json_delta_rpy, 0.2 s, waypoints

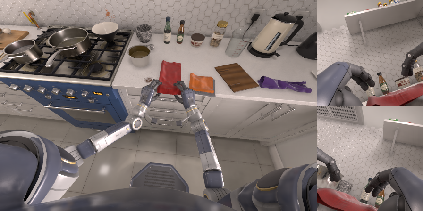R 554 -47 441, 77 53 -36, 42 2 91, 46, tips 15 17 124, 24 78 125, 7 79 125, -10 41 65, -21 39 58. L 554 49 441, 80 -47 -36, -42 -2 -91, 50, tips 15 -15 125, 24 -79 125, 7 -81 125, -10 -40 66, -22 -39 59. Base. Head 6 57. Camera 102 7 970, 54 5 -84, 10 -100 0

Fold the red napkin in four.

{"right": {"position": {"x": -0.8, "y": -0.1, "z": 9.2}, "grip": 0.42, "thumb": {"thumb_x": 0.0, "thumb_y": 2.3, "thumb_z": 0.1}, "index": {"index_x": 0.0, "index_y": -4.3, "index_z": 0.0}, "middle": {"middle_x": 0.0, "middle_y": -4.8, "middle_z": 0.0}, "ring": {"ring_x": 0.0, "ring_y": 0.0, "ring_z": 1.9}, "little": {"little_x": 0.1, "little_y": 0.7, "little_z": 1.1}}, "left": {"position": {"x": -1.7, "y": -0.1, "z": 8.9}, "grip": 0.45, "thumb": {"thumb_x": 0.0, "thumb_y": -3.7, "thumb_z": 0.0}, "index": {"index_x": 0.0, "index_y": 4.9, "index_z": 0.0}, "middle": {"middle_x": 0.0, "middle_y": 4.9, "middle_z": 0.0}, "ring": {"ring_x": 0.0, "ring_y": -0.5, "ring_z": 0.1}, "little": {"little_x": 0.7, "little_y": 0.3, "little_z": -0.2}}, "base": {"forward": 0.1, "left": -0.1, "turn_left": 0.0}}
